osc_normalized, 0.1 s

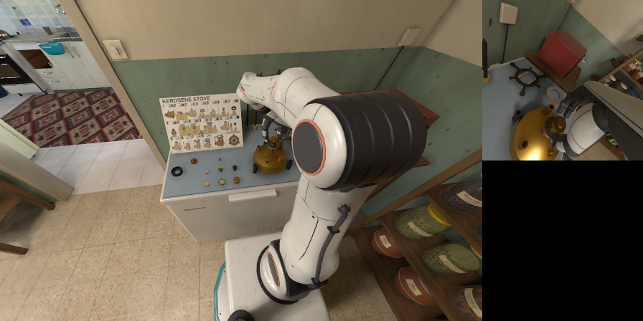R 557 -91 196, -2 1 -100, 10 -99 -1, 51, tips 21 30 177, 34 102 178, 9 102 178, -14 58 89, -31 56 81. Base. Head -8 50. Camera 18 146 708, 64 -9 -77, -14 -99 0

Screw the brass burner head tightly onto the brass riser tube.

[-0.004, 0.002, -0.001, 0.004, -0.003, 0.266, 0.26, 0.000, 0.000, 0.000, 0.000, 0.000, 0.000, 0.000, 0.000, 0.000, 0.000, 0.000, 0.007, 0.004, 0.000, 0.008, 0.000, 0.000, 0.000, 0.000, 0.000]
